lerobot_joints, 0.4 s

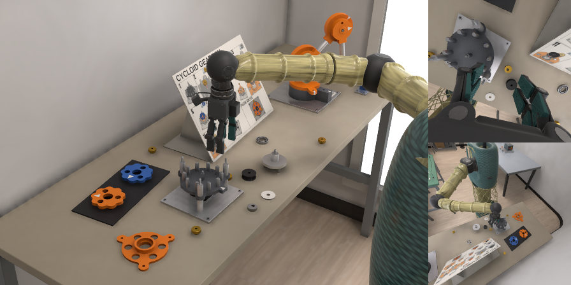R joints 81 44 104 103 85 100 45, 749 -182 1000, 0 -1 -100, 21 -98 1, 70. Torso joints 662. Base. Camera -121 1034 1888, 51 -69 -51, -80 -60 1
{"j1.pos": 81.1, "j2.pos": 44.4, "j3.pos": 104.3, "j4.pos": 103.0, "j5.pos": 85.3, "j6.pos": 99.6, "j7.pos": 45.3, "grip.pos": 63, "t1.pos": 661.5, "forward.pos": 0.0, "left.pos": 0.0, "turn_left.pos": 0.0}

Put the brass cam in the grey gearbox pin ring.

{"j1.pos": 80.0, "j2.pos": 45.1, "j3.pos": 105.2, "j4.pos": 103.1, "j5.pos": 84.7, "j6.pos": 99.5, "j7.pos": 67.2, "grip.pos": 46, "t1.pos": 662.2, "forward.pos": 0.0, "left.pos": 0.0, "turn_left.pos": 0.0}
